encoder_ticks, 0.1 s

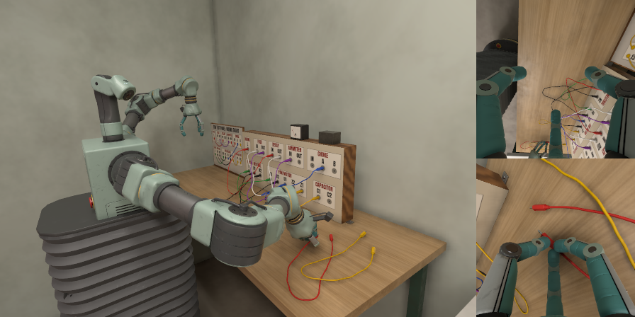R joints 64 77 -77 115 72 -56 -130, 524 -388 851, 61 14 -78, -76 -17 -63, 7, tips 0 -18 147, 8 1 142, -8 1 142. L joints 137 52 -110 95 -113 132 34, 446 341 1150, 5 4 -100, 74 67 7, 94, tips 0 55 146, 48 -28 147, -48 -27 147. Torso joints 302. Base. Camera -69 -943 1330, 50 83 -24, 85 -52 -6
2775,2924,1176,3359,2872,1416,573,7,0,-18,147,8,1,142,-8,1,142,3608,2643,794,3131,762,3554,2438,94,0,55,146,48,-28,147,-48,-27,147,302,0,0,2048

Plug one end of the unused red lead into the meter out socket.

2817,2974,1200,3446,2927,1335,631,0,0,-18,147,-2,-1,136,1,1,137,3609,2644,794,3132,762,3554,2438,94,0,54,146,48,-27,146,-48,-27,147,302,0,0,2048
